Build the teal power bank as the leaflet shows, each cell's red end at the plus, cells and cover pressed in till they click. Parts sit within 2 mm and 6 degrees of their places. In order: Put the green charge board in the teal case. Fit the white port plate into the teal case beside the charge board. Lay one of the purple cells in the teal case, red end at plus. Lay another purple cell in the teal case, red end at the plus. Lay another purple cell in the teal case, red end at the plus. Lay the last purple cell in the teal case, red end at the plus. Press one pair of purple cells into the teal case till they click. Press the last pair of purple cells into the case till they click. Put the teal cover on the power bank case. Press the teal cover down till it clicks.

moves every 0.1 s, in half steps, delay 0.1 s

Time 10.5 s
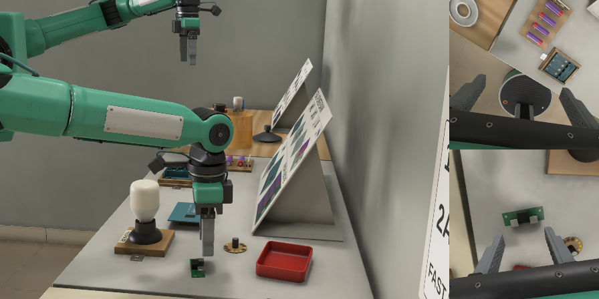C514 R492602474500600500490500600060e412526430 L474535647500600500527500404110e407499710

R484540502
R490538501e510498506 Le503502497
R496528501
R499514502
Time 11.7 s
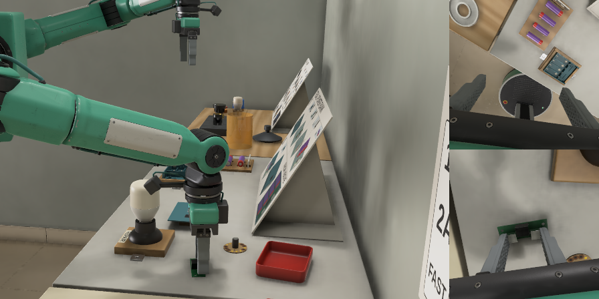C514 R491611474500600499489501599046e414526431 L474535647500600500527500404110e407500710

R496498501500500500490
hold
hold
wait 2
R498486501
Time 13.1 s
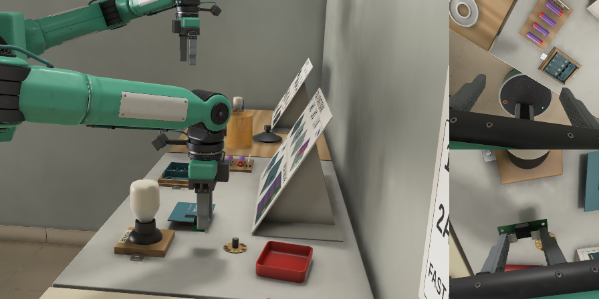C514 R491595491500600499514501599046e419524434 L474535647500600500527500404110e407500710

R498492625502552499500
R493494624502552499500
R491494624502550499500
R489496623500550500500
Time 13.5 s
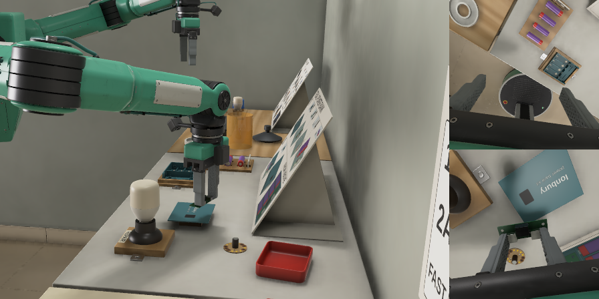C514 R491595518499600499550501586046e436521445 L474535647500600500527500404110e407500710

R484496620500552500500e572490578
R480496619501552498500
R475496618501550498500
R470500620502550499500
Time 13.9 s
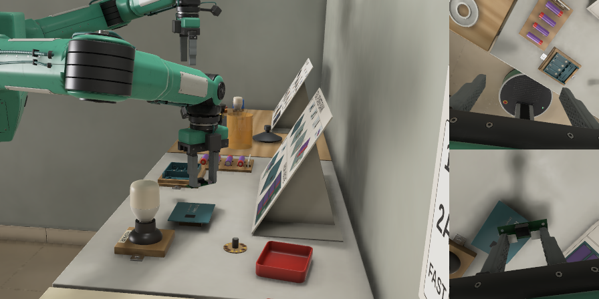C514 R488594545500600499580501561046e451519461 L474535647500600500527500404110e407499710

R467500616502550499500e554500593
R460500616500552500500e549498599
R456500615500552500500e543500600 Le503500497
R457500611502548499500e536502598
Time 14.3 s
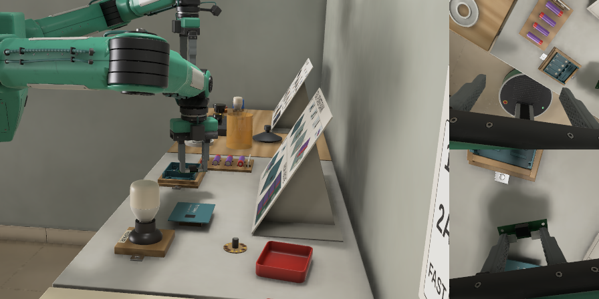C514 R480595571499600499597501526046e463519482 L474535647500600500527500404110e407500710

R460502606501546498500
R469512579502536499500
R478514551502524499500
R490510523
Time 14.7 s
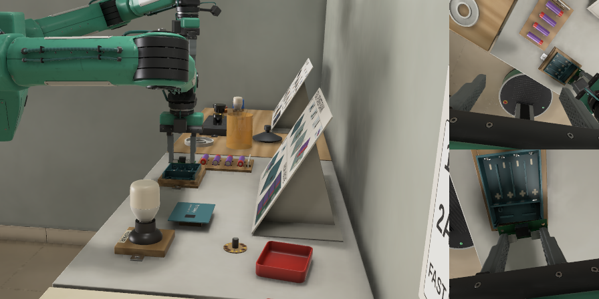C514 R471596594499600500600501491046e470521504 L474535647500600500527500404110e407499710

hold
hold
hold
R498498499
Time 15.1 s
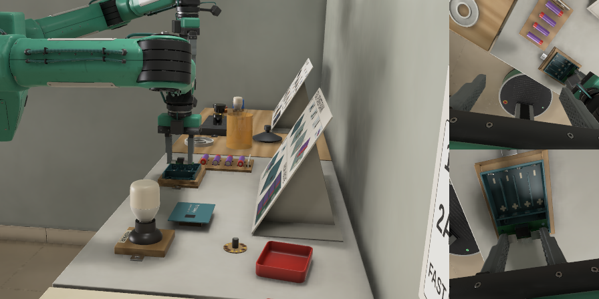C514 R471597596500600500599500488046e470521505 L474535647500600500527500404110e407499710

hold
hold
R499498496
hold
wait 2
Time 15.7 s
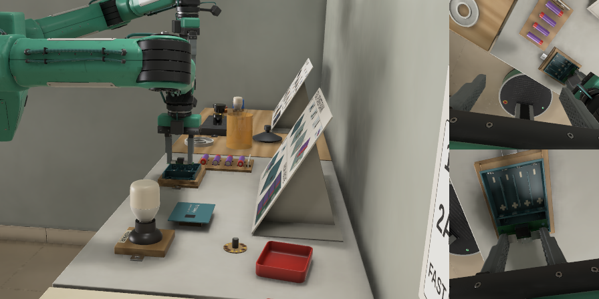C514 R471597596500600500599500488046e470521505 L474535647500600500527500404110e407499710

R498520499
R496538499
R496538499
R498526499
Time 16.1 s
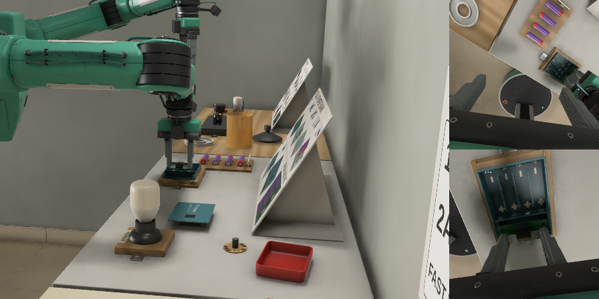C514 R470602596500600500599500488046e470524505 L474535647500600500527500404110e407499710

R498514499
R498508499
R498508499
R498508499
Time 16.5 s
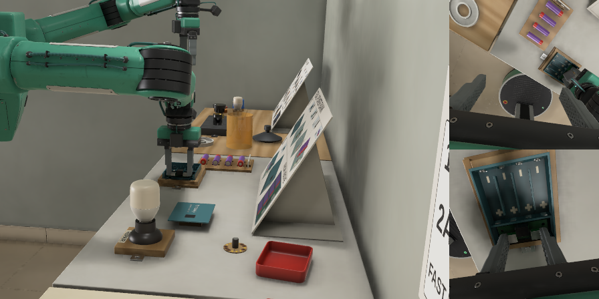C514 R470606595500600500599500488046e470526506 L474535647500600500527500404110e407499710

R498506501
R498504501
hold
hold
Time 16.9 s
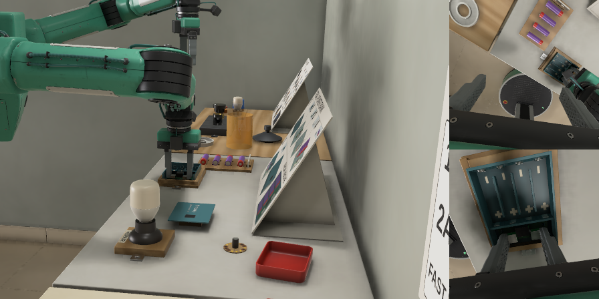C514 R470608596500600500599500488046e470527506 L474535647500600500527500404110e407499710

R499500498500500500510
R499500498500500500507
hold
hold
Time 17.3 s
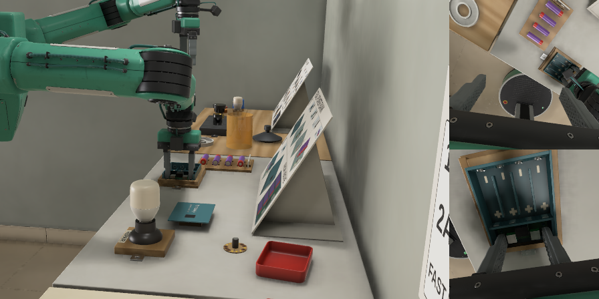C514 R470608595499600500599501488053e470527506 L474535647500600500527500404110e407499710

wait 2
R498484501 L516520498500488500460
R498468501 L536544497500472500460
R501450496 L554566494500460500460
R505436486 L568580492501450498460
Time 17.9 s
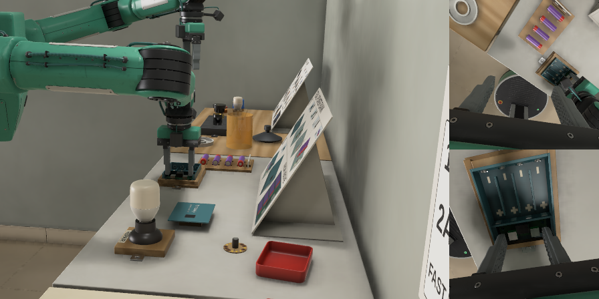C514 R470605596500600500599500488053e470526505 L478540647500600500537500407074e409501708

R519430464e491458465 L573588493501446498460
R536432439 L575590493499446498476
R547446419 L577590492499444498500e546540447
R551464412500500500540 L577588492501444498500
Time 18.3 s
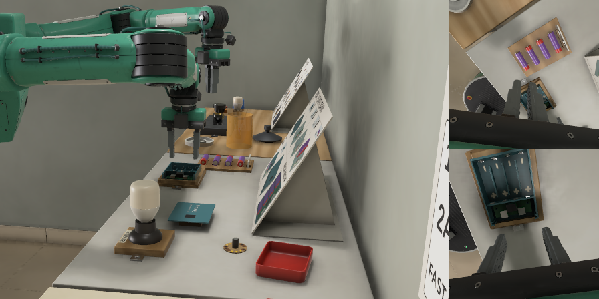C514 R475590588500600500599500488053e468517496 L494560645500600500570500428010e418510700

R554470407500500500540 L577592492501444498500
R554470407498500501540 L575594493501446498500
R553468410498500501534 L571592494501448498500
R552468414 L563588496499454498500
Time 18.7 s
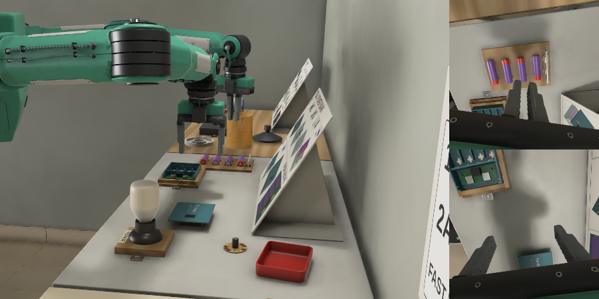C514 R488583568499600500599501488095e461515479 L511580644499600500593501463010e427520686

R543474427 L541574498499470496500
R530480449e486494477 L519554501501484496500
R512488476e493494489 L505528505
R502494493e500498500
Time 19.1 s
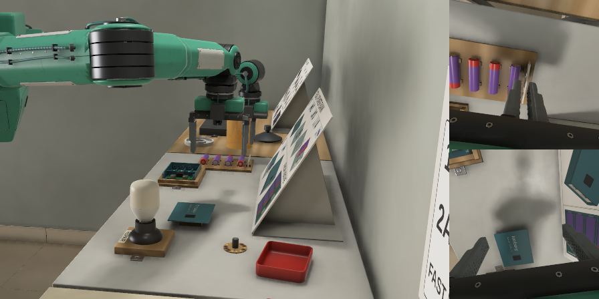C514 R498578552499600500599501488110e456514469 L521597643499600500599501487010e433530673

hold
hold
hold
hold
R497498505
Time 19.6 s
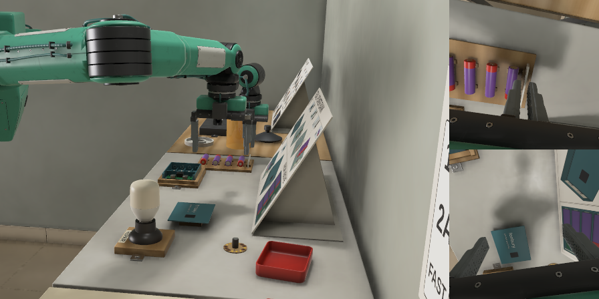C514 R498578551499600500599501488110e455514468 L521599643500600500599500488010e433530673

hold
hold
hold
L496508486
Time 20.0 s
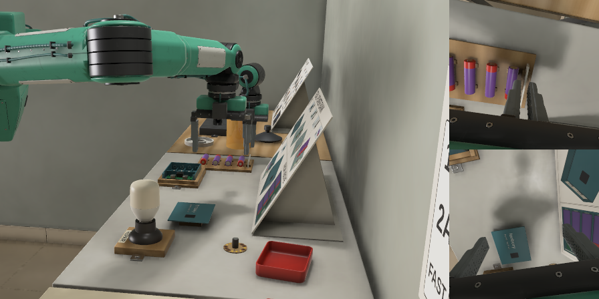C514 R498578551499600500599501488110e455514469 L521598643500600500599500488010e433530673

R497496503 L498518476
L498524478
L498522484
L498520492
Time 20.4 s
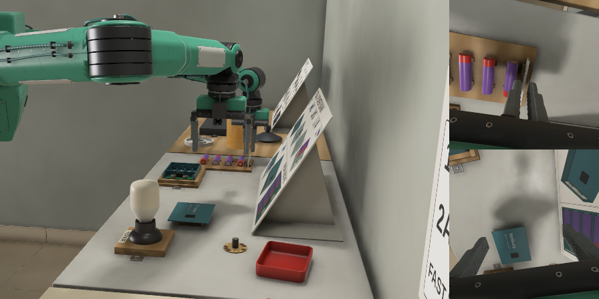C514 R498578551499600500599501488110e456514469 L521602639500600500599500488010e433532670

L498518499
L496514501
R498498501 L496508501
hold
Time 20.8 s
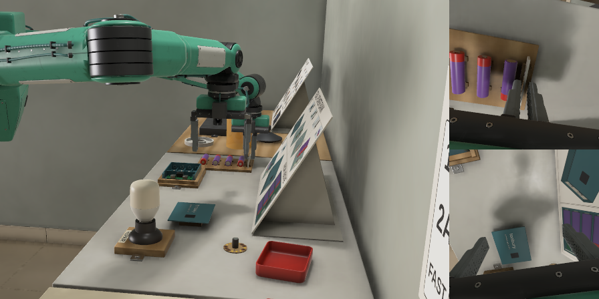C514 R498578552499600500599501488110e456514469 L521606638500600500599500488010e434535668

hold
hold
hold
L496498501500500500490
hold
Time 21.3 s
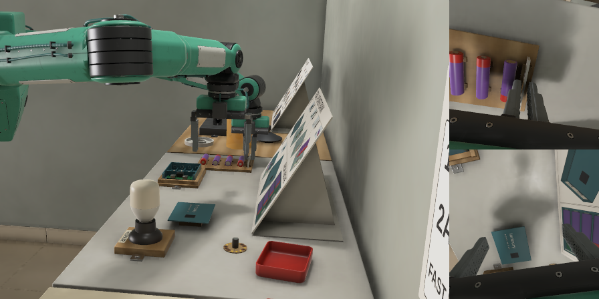C514 R498578551499600500599501488110e456514469 L521607638500600500599500488003e434535668

hold
hold
hold
hold
L496490501
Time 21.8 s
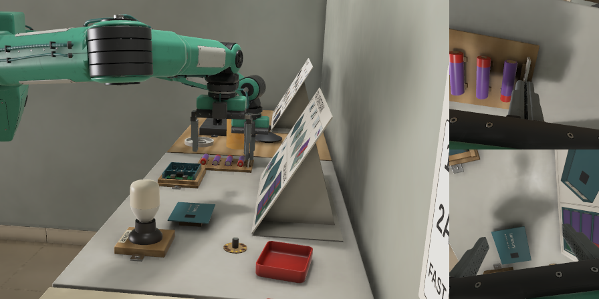C514 R498578551499600500599501488110e456514469 L521607637500600500599500488002e434535668

L496482501
L496472501
L494464500
L486456495500508500500
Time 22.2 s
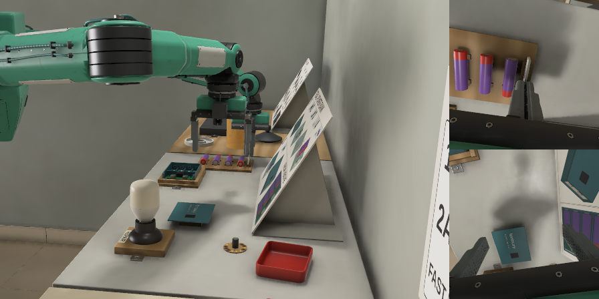C514 R498578551499600500599501488110e456514469 L521603637500600500599500487002e434533669

L475456484500520500500
L450474459499540502500
L426492441499560502500
L415498429501572502500
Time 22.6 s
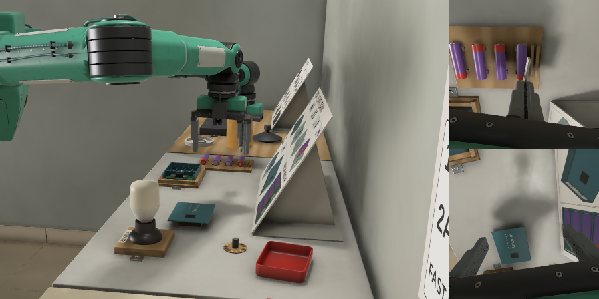C514 R498578551499600500599501488110e456514469 L511596629500600500591500459002e431528677

L413500430501574502500
L413500428499574502500
L412500426499574502500
L413500428501574502500
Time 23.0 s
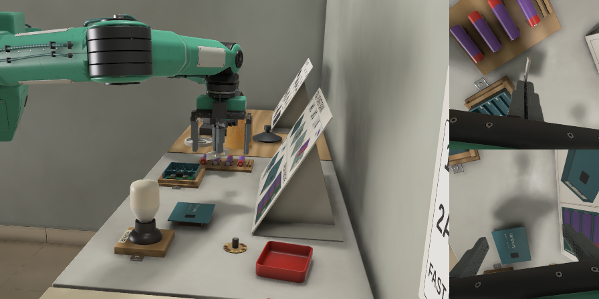C514 R498578551499600500599501488110e456514469 L495596615500600500561500421002e430527681

L412500426501576502500
L415500427499572502500
L423502436499566502500
L442508453500550500500
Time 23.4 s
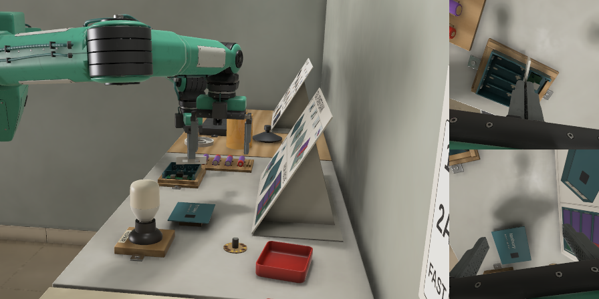C514 R498578551499600500599501488110e456514469 L477596599500600500510500400002e430527680

L461514469500532500500e506504484
L482510486499514502500e502502493
L493502498
L498498501500500500500
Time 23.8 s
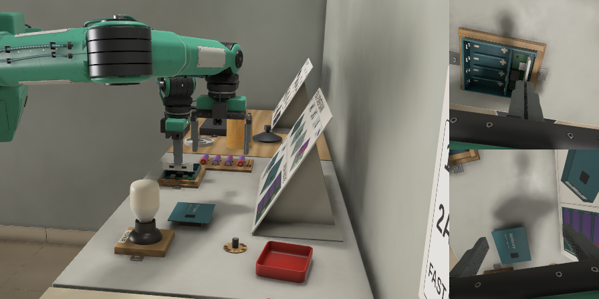C514 R498578551499600500599501488110e456514469 L470598593499600500489500401002e431527677

hold
hold
hold
L501506496
L504512491499502498500
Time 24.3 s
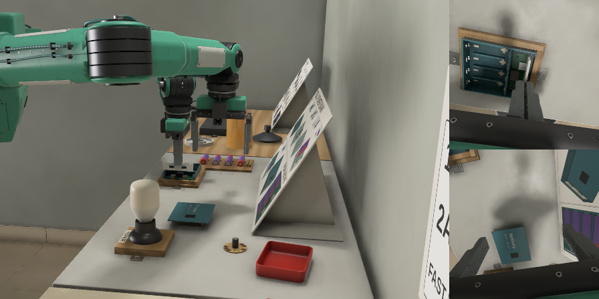C514 R498578551499600500599500488110e456514469 L470598593500600500489500401002e431527677

L500512494
L498508499
L498510501
L498506501
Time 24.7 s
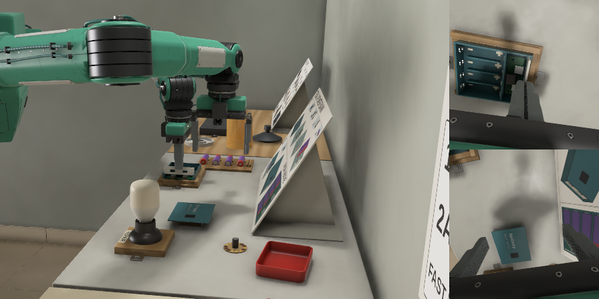C514 R498578551499600500599501488110e456514469 L471601591500600500488500401002e432528675

hold
L496500501
hold
hold
